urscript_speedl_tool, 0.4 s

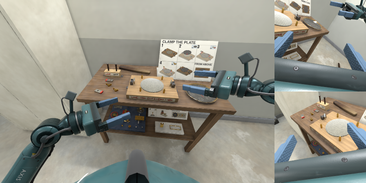R 220 232 339, -71 28 65, 66 -7 75, 110. L -63 286 242, 87 7 48, 48 -26 -84, 110. Base. Head 0 41. Camera 479, 0 66 76, 100 0 0

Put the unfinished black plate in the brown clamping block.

speedl(in_tool([-0.142, 0.096, -0.017, -0.42, -0.33, 0.26]), a=5) # right
rq_move(0) # right
speedl(in_tool([0.000, 0.000, 0.000, 0.00, 0.00, 0.00]), a=5) # left
rq_move(0) # left
set_base([0.000, 0.000, 0.000])
set_head([0.00, 0.00])
